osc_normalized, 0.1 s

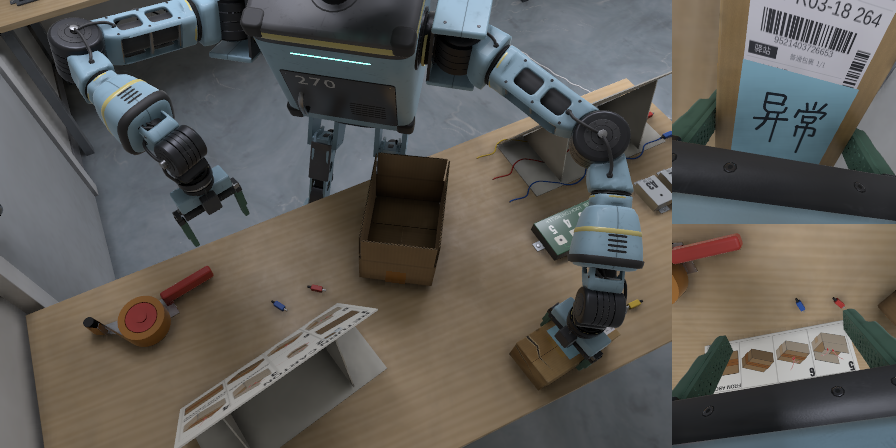R 476 -164 1011, 12 16 -98, -78 63 1, 110. L 486 590 806, 0 0 -100, 70 71 -1, 100. Base. Camera 965 264 1958, -49 -17 -85, -25 97 -5

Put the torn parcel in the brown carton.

[0.000, 0.000, 0.000, 0.000, 0.000, 0.000, -1.00, 0.001, 0.000, 0.003, 0.000, 0.000, 0.000, -0.64, 0.000, 0.000, 0.000]
